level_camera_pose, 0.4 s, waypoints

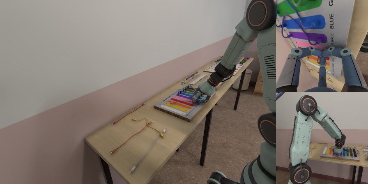R 321 458 779, -46 85 25, 7 32 -95, 4, tips 0 -10 132, 6 4 132, -10 8 133. Base. Camera 495, -4 42 91, 100 9 0
R580615445454585525507532405004t500500500i500500500m500500500 B500500500

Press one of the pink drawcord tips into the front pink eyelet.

R580615445458587524508530405000t500507496i495497495m509493493
